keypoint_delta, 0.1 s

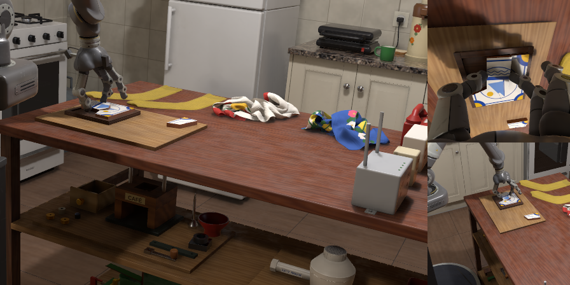R -321 509 1982, 10 99 12, 55 -16 82, 45, tips 0 -36 176, 30 95 176, 0 32 178, -30 95 176. Camera 560, 2 30 96, 100 -8 0

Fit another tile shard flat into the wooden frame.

R500500500503499504498501496t500500500i500500500r500500500
